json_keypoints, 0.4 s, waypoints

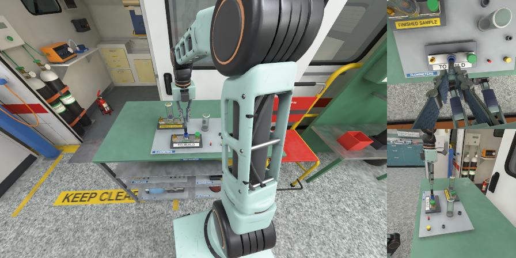R 497 48 203, 0 0 -100, 0 -100 0, 15. Camera -1 117 630, 69 -16 -71, -22 -98 0
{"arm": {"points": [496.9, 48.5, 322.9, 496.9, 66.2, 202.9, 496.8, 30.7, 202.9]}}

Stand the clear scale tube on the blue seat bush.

{"arm": {"points": [497.6, 47.6, 312.0, 497.6, 62.9, 192.0, 497.5, 32.2, 192.0]}}
